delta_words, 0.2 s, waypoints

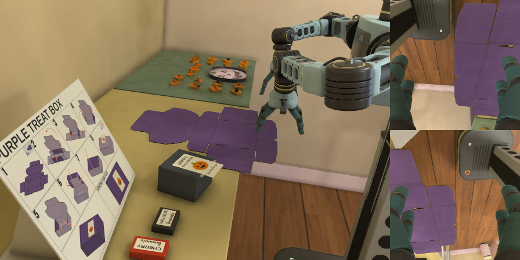R 373 448 1468, 3 96 -27, 98 -9 -19, 112, tips 18 -66 131, 19 66 131, -19 66 131, -19 -66 131. L 307 448 1118, 13 96 24, -98 8 19, 112, tips 18 66 131, 19 -66 131, -19 -66 131, -19 66 131. Base. Camera 1406, 3 40 92, 100 -8 0

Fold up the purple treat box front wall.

R left 2 near 1 tipaway 0t500500500i500500500m500500500r500500500 L left 2 down 1 near 1 tipaway 0t500500500 B498500500
